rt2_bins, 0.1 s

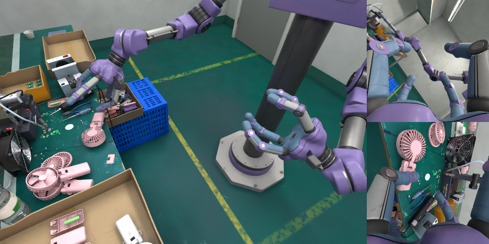R 760 -560 113, 70 -20 -68, 16 -89 43, 60, tips 0 -40 179, 146 0 157, 0 39 179, -146 0 157. L 592 13 269, 0 -94 34, 26 33 91, 105, tips 0 62 179, 62 0 179, 0 -63 179, -62 0 179. Camera 1046 67 649, -56 -38 -73, -58 82 2

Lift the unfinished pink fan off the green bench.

0 129 128 124 139 137 134 177 128 128 128 128 128 128 128 128 128 128 128 128 128 128 128 128 128 128 117 128 128 128 128 128 128 128 128 128 128 128 128
